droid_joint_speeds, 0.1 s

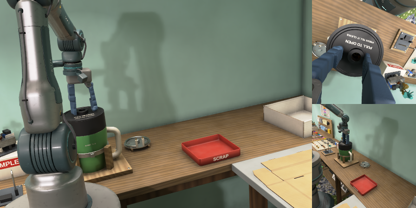R joints -7 7 119 6 56 -24, 433 73 238, -4 8 -100, -47 88 9, 55. Torso joints 171. Camera -866 -457 681, 93 17 -31, 15 -98 -10

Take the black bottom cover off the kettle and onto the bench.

[0.00, 0.00, 0.00, 0.00, 0.00, 0.00, 0.39, 0.000]
